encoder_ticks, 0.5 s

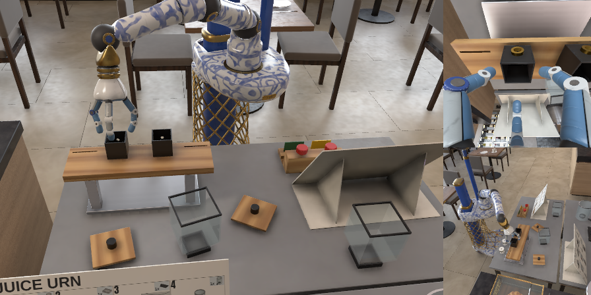R joints 48 59 -39 50 52 70 -126, 419 -578 235, 34 -10 -94, 70 70 18, 83, tips 0 -49 147, 43 25 147, -42 24 147. Torso joints 529. Base. Camera 1359 -664 891, -72 32 -62, 39 92 3
2597,2717,1608,2618,2640,2848,616,83,0,-49,147,43,25,147,-42,24,147,529,0,0,2048

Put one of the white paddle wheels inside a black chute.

2600,2717,1608,2612,2639,2853,618,78,0,-57,147,37,21,148,-36,21,148,529,0,0,2048
